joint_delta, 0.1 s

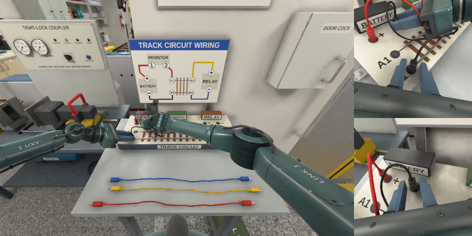R joints 72 -5 -91 50 -148 33 54, 670 141 883, 73 42 -55, 50 -87 0, 26. L joints 65 61 -84 92 -59 27 -54, 556 212 884, 48 -68 -55, -82 -57 -1, 26. Torso joints 377. Base. Head 0 37. Camera 116 0 1319, 80 0 -60, 0 -100 0

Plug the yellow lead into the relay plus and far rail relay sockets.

R503518504538491519512501 L503505501505500503502500 B500500500
